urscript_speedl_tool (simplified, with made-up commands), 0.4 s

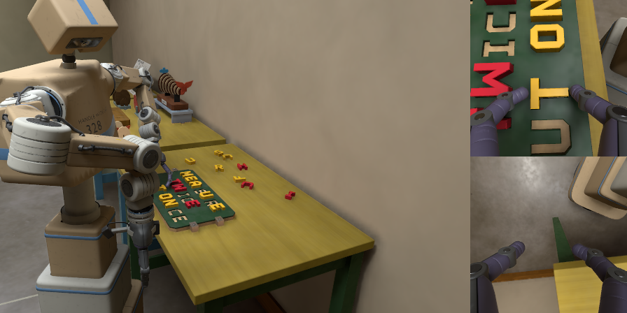R -192 599 756, 0 100 0, -30 0 95, 59, tips 0 -38 146, 0 37 146. L -277 682 1407, 25 82 -51, -89 -1 -46, 52, tips 0 35 146, 0 -33 146. Base. Camera 701, 2 36 93, 100 -5 0

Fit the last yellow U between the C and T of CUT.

right: speedl(in_tool([0.000, 0.000, 0.000, 0.00, 0.00, 0.00]), a=5)
right: rq_move(135)
right: set_thumb([0.000, 0.000, 0.000])
right: set_index([0.000, 0.000, 0.000])
left: speedl(in_tool([-0.034, -0.071, -0.093, 0.02, -0.08, -0.03]), a=5)
left: rq_move(140)
left: set_thumb([0.000, 0.000, 0.000])
left: set_index([0.000, -0.002, 0.001])
set_base([0.000, 0.000, 0.000])
